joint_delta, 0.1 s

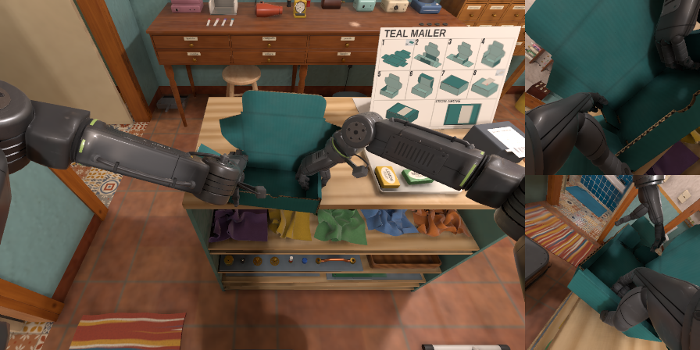R joints 70 42 -83 88 95 -61 -43, 525 -137 857, -2 -14 -99, 14 98 -14, 20, tips 13 24 104, 18 57 105, 4 57 104, -10 56 102, -23 57 92. L joints 98 27 -124 114 30 -63 108, 520 54 883, 16 -1 -99, -98 11 -17, 81, tips 13 24 96, 18 -102 96, 2 -102 97, -11 -103 94, -24 -99 77. Torso joints 709. Base. Head 0 50. Camera 129 -2 1375, 64 0 -77, 0 -100 0

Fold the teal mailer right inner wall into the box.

R501496499496500499501480t506541475i499480492m500488495r500494498l500500500 L496499498489525518488500t500500500i500499500m501527506r500500500l500500500 B500500500
